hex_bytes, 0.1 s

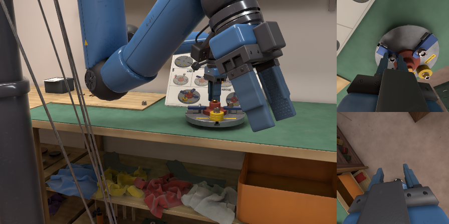R 139 112 394, 33 89 -31, -68 0 -73, 57. L 175 259 1158, 0 100 0, 30 0 -95, 27. Base. Camera 337, 0 26 97, 100 1 0

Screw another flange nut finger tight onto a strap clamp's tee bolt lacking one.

80080080080080080064A8008008088017FE536B60800800800
